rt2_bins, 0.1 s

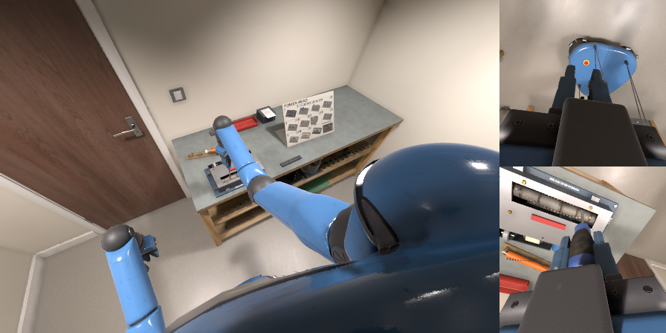R 661 -199 1071, 0 0 -100, -53 85 0, 30. L 411 231 1003, 1 0 -100, 0 -100 0, 22. Base. Head -27 52. Camera 98 -34 1763, 55 -28 -79, -45 -89 0

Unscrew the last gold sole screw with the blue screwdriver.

0 128 130 127 128 127 113 255 128 128 128 128 128 128 196 128 128 128 128 128
